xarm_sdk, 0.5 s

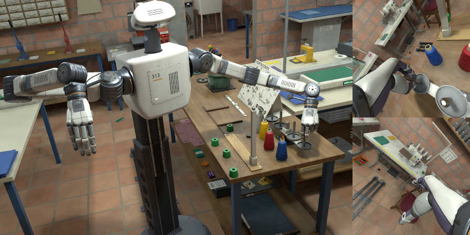R 358 -419 476, 0 -1 -100, 96 -29 0, 96, tips 15 -12 123, 21 106 124, 4 106 125, -13 107 122, -28 104 102. L 388 602 115, 1 1 -100, -56 83 0, 3, tips 16 -37 124, 24 -56 125, 6 -55 125, -10 -42 57, -22 -42 51. Base. Camera 1294 -637 976, -78 45 -44, 54 84 -10
right.set_servo_cartesian([358.3, -419.4, 475.8, 179.9, 0.4, 73.0])
right.set_gripper_position(850)
right.move_thumb(15.0, -12.0, 123.1)
right.move_index(21.1, 105.7, 124.2)
right.move_middle(4.0, 106.3, 125.3)
right.move_ring(-12.5, 106.7, 121.6)
right.move_little(-28.1, 104.4, 102.2)
left.set_servo_cartesian([388.1, 602.1, 115.0, 179.8, 0.5, -145.7])
left.set_gripper_position(30)
left.move_thumb(16.0, -36.9, 124.0)
left.move_index(24.0, -55.7, 124.6)
left.move_middle(5.7, -54.8, 124.7)
left.move_ring(-10.0, -41.7, 56.5)
left.move_little(-21.7, -41.8, 51.3)
base.move(0.0, 0.0, 0.0)

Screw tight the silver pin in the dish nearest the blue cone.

right.set_servo_cartesian([358.9, -419.6, 475.5, 180.0, 0.3, 73.0])
right.move_thumb(14.9, -12.0, 123.1)
left.set_servo_cartesian([388.4, 601.0, 116.1, 180.0, 0.0, -184.6])
left.set_gripper_position(0)
left.move_thumb(15.1, -51.9, 118.9)
left.move_index(21.8, -48.8, 122.5)
left.move_middle(5.3, -48.2, 121.3)
left.move_ring(-10.4, -41.5, 56.7)
left.move_little(-21.3, -41.8, 51.3)
base.move(0.0, -0.1, 0.0)
